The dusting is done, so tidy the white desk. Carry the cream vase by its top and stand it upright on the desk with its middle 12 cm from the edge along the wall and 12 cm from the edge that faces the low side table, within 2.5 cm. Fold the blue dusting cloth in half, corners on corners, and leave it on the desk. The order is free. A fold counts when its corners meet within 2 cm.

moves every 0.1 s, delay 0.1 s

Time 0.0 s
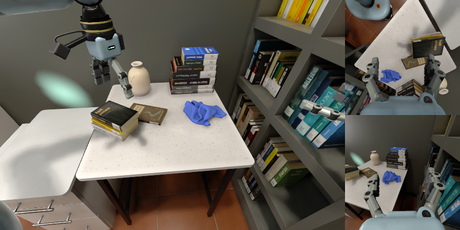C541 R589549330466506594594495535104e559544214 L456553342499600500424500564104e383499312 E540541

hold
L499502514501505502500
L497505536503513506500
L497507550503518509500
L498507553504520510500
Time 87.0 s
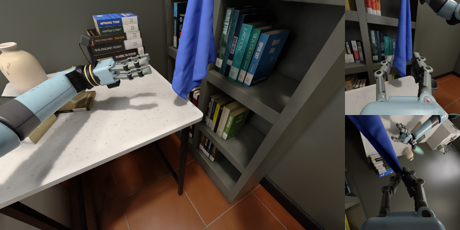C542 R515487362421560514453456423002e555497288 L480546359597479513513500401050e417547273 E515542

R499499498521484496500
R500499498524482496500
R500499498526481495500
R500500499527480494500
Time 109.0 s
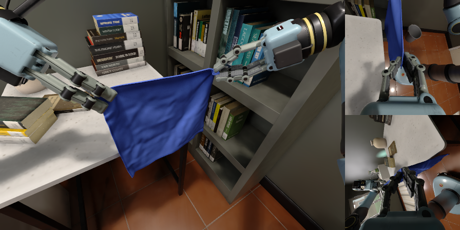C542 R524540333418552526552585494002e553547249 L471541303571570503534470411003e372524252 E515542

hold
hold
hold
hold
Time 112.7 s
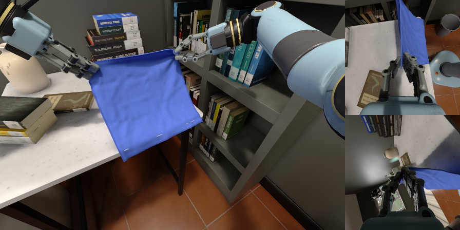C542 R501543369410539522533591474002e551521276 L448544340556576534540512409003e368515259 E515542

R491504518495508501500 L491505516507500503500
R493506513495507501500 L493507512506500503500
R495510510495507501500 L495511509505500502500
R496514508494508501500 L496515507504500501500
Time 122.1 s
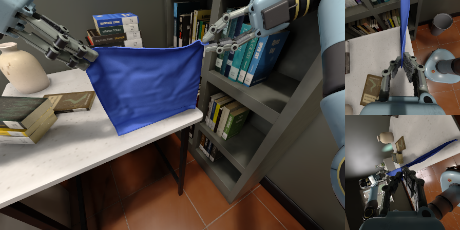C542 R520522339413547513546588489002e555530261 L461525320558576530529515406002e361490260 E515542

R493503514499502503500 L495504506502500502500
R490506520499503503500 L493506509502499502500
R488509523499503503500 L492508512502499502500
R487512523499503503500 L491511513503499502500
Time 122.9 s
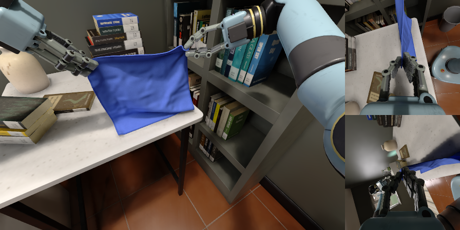C542 R510533356410540517537591480002e553523268 L454534331554576537531523408002e364499258 E515542

R487524525495508501500 L487523523503496500500
R487522524495510501500 L487523522503496500500
R487522524495511501500 L488522522503497500500
R488521523494512501500 L488521521504497500500
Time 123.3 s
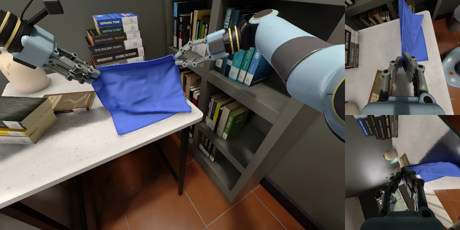C542 R501549369411539523531590469002e551521276 L446550343552573543537526411002e368517256 E515542

R491518520494513501500 L490518518
R493515516494512501500 L492515514502498500500
R494511512495510501500 L494511511502499501500
R496508508495507501500 L496508508502501502500
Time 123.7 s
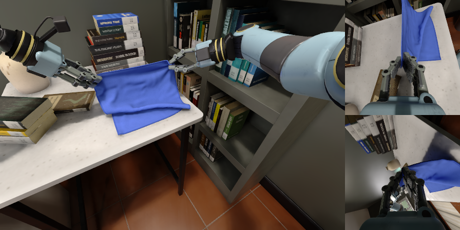C542 R497556377415540534523587457002e550515280 L442557351551572547540529413002e374525255 E515542

R499504504497504500500 L498504504
hold
hold
hold
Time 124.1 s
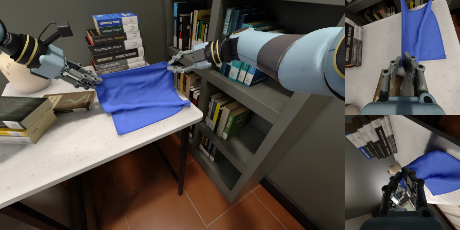C542 R497558379417541537521585452002e549513281 L441559353550572548538531413002e376527255 E515542

hold
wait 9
R503486495504494499500 L503484494498500498500
R506473490507487498500 L506469489495501497500
R508467486509485497500 L508464486494502498500
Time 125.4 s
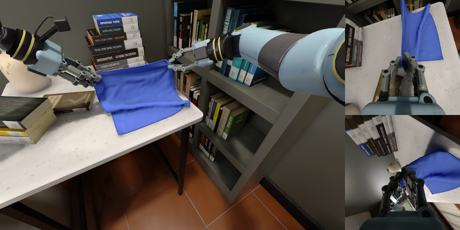C542 R497554377415541533525587457002e549514280 L442555351552572546539528412002e374525255 E515542

R509468486510486496500 L509466486493502497500
R509470484509488496500 L509467484493501497500
R508470484508489496500 L509469483492501497500
R509473482507491497500 L511471482492501497500
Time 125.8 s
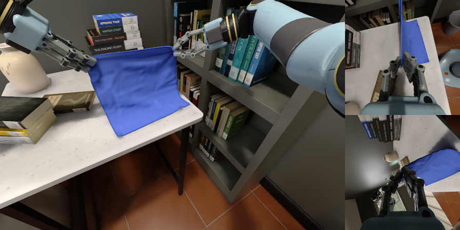C542 R501541371412542523537589474002e550516279 L446541344555574538538518409002e368514260 E515542

R510473482506493498500 L512472481493501497500
R510474481505494499500 L512472480493501497500
R511472479505495499500 L513472478493501497500
R512474478504496499500 L514473476493502497500
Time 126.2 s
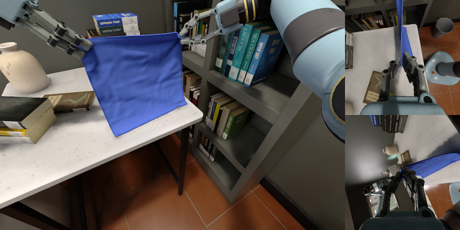C542 R506530364412543518541590486002e550521276 L451529336559576529537506407002e364504263 E515542

R512475477504497500500 L515475475494502497500
R512479477504498500500 L515479475494502497500
R512484476503499499500 L515485475494502496500
R512491476502500498500 L515492476493502496500
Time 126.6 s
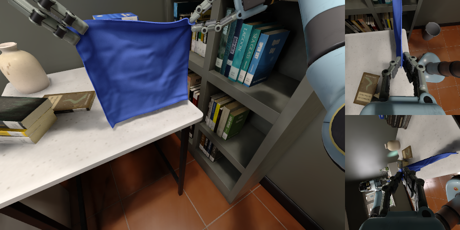C542 R511520354412543519543590492002e551527272 L457519325562576520535496406002e362496265 E515542

R512497476502501498500 L515497475492502496500
R513501475501501498500 L515501475492503496500
R514502474501501498500 L515503474492503495500
R513504476501500498500 L515504475493503495500
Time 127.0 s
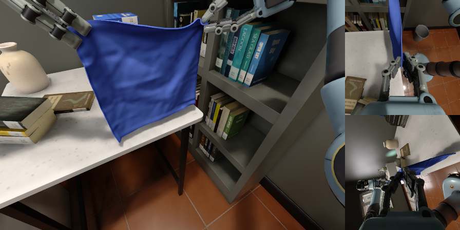C542 R517519344414546522545589493002e552534266 L464519315567574510531484406002e362498265 E515542

R511506479501500498500 L512505478494503496500
R508507485501501499500 L509507484495502497500
R505509489501502499500 L506509490496501498500
R504514492 L503515493497500499500
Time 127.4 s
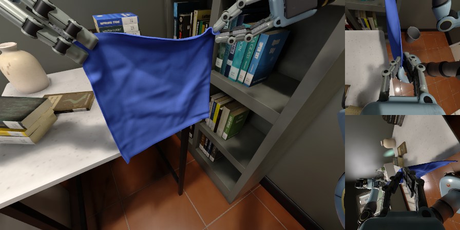C542 R522522336415547525547588494002e554539259 L468521307571570502527475407002e364503264 E515542

R503520494499501500500 L502520495497500499500
R502525496497502500500 L502526496497499499500
R502530496497502500500 L502531496497498499500
R501534497497502499500 L501535496498496499500
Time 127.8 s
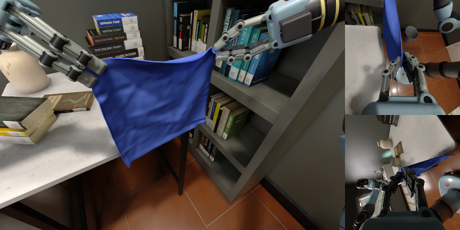C542 R523531334416548526547588491002e554544254 L470531305573568499527470409002e366512260 E515542

R501534498496502499500 L500534497498496499500
R500522499 L500522498
R501508499499501500500 L500507500499499501500
hold
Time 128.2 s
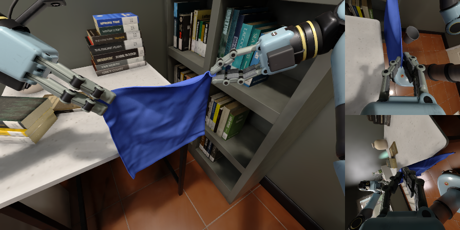C542 R523543334417550525548587486002e553547249 L470542304574567501531467411002e370521251 E515542

hold
hold
hold
L500500499
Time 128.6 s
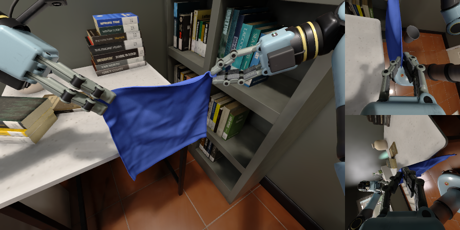C542 R523543334417550526548587486002e553547248 L470542304573568501531467411002e371522252 E515542

hold
hold
hold
hold
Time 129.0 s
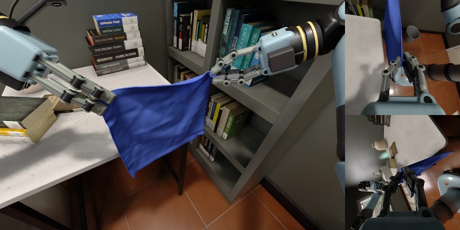C542 R523543334417550526548587486002e553547248 L470542304573568501531467411002e371522251 E515542

hold
hold
hold
hold
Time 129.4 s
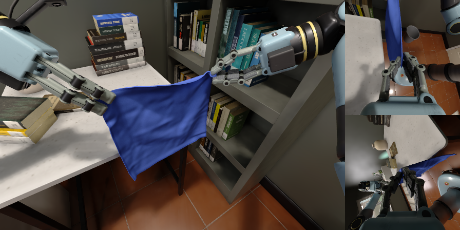C542 R523543334417549526547587486002e553547248 L470542304573568501531467411002e371522251 E515542

hold
hold
hold
hold
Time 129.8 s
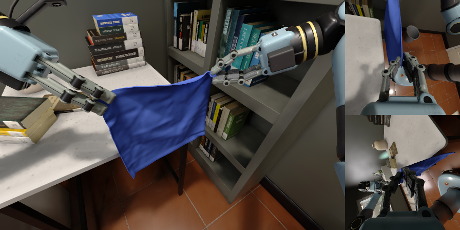C542 R523543334417549526547587486002e553547248 L470542304573568501531467411002e371522251 E515542

hold
hold
hold
hold
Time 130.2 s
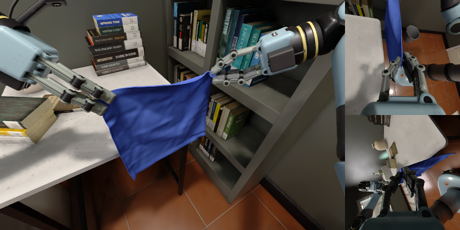C542 R523543334417549526547587486002e553547248 L470542304573568501531467411002e371522251 E515542

hold
R496505506499499502500 L496505507503500501500
R492511513497498503500 L492511514505500502500
R490514517497498503500 L490514517506499503500
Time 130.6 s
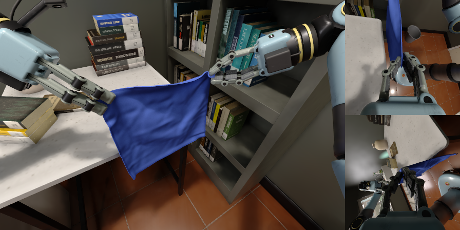C542 R524539333416548525546588485002e554541246 L470538304573569502530470409002e372517251 E515542

R490513518498499503500 L489513518506499503500
R490511518498500503500 L488511518507499503500
R489511520497500503500 L488510520508499504500
R488511522497501503500 L487510522508499504500
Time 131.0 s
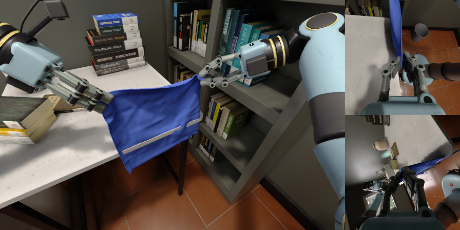C542 R517550343413545520542589483002e553543255 L464549314569571510534481408002e371522251 E515542

R488511523497502502500 L486510523507499504500
R487510524496503501500 L486510524507498504500
R486509524496503501500 L486509524508498504500
R487508524496504501500 L486508524508498504500
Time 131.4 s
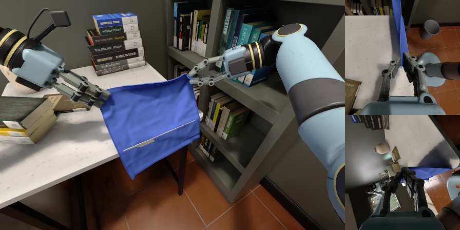C542 R511555353412543519539589477002e552537262 L458554324565574519536492407002e372523252 E515542

R487507524496505500500 L486506523507498504500
R488505523496505500500 L486505522507499504500
R488504521496506500500 L487504522507499504500
R488503521496507501500 L487503522508498503500
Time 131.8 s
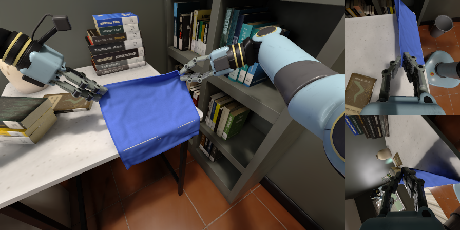C542 R506558363412543521536588469002e551528271 L452557334560575528537504407002e373524253 E515542

R488502521496508501500 L487502522508498503500
R489502520497509502500 L488502521507499504500
R489502519497509502500 L489502519506499504500
R491502518496510503500 L491501517506498503500
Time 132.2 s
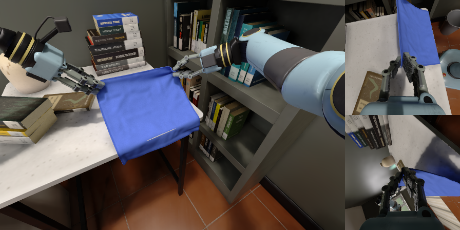C542 R500559372414543529530587460002e550520277 L446558344556574537539516409002e374525254 E515542

R492500515496510504500 L492501515506499502500
R494501512497509504500 L494501512505500502500
R496501510497508504500 L495500509504500502500
R498500506498505502500 L497500505
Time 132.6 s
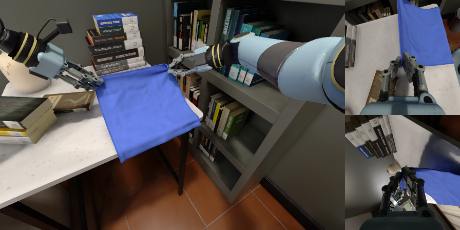C542 R497560378416540537520586452002e549515280 L443558350553573543539524411002e375527256 E515542

hold
hold
hold
hold
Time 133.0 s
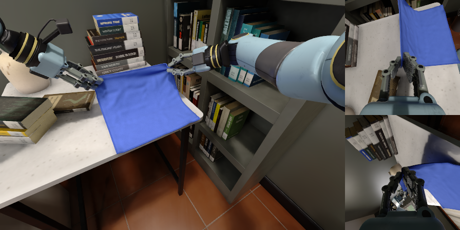C542 R497560379417539539517585451002e549515280 L442559351553573544539525411002e376527256 E515542

hold
hold
L500499500
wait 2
L500499500501500500500
hold
L500500499
hold
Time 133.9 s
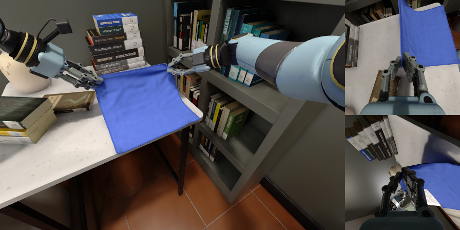C542 R497560379417539539517585451002e549515280 L442558351553572544539526412002e376527256 E515542

hold
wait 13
R500493500500499501500 L500493500500500501500
R500487500500498502500 L499486501
R501485500500497502500 L498484501
